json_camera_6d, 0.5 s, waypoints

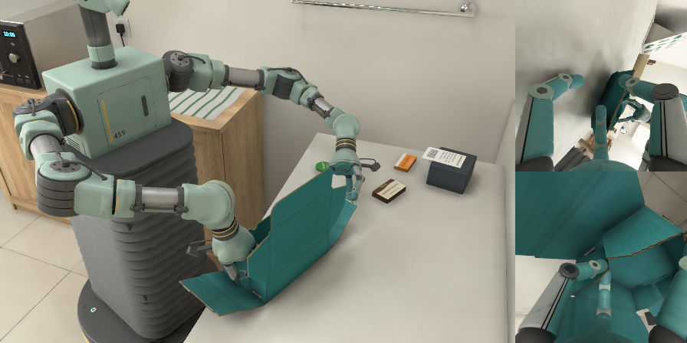R -23 237 1070, 29 74 61, 43 -67 61, 69, tips 0 2 142, 95 56 129, -9 12 144. L 243 78 1294, -11 90 -43, 56 -30 -77, 56, tips 0 36 147, 31 -18 147, -31 -18 147. Base. Camera 848, -3 -83 -56
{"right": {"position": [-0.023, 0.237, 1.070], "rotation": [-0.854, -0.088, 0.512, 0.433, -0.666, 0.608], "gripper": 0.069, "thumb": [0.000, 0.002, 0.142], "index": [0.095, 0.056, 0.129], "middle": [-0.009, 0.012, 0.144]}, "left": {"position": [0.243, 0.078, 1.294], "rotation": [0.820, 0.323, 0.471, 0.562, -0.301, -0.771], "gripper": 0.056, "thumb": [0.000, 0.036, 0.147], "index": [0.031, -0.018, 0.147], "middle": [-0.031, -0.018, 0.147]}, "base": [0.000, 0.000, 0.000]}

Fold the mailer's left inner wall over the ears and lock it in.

{"right": {"position": [-0.022, 0.239, 1.070], "rotation": [-0.854, -0.079, 0.514, 0.430, -0.664, 0.612], "gripper": 0.053, "thumb": [0.000, 0.013, 0.134], "index": [0.087, 0.050, 0.137], "middle": [0.000, -0.001, 0.137]}, "left": {"position": [0.199, 0.092, 1.233], "rotation": [0.734, 0.492, 0.468, 0.653, -0.323, -0.685], "gripper": 0.056, "thumb": [0.000, 0.036, 0.147], "index": [0.031, -0.018, 0.147], "middle": [-0.032, -0.018, 0.146]}, "base": [0.000, 0.000, 0.000]}
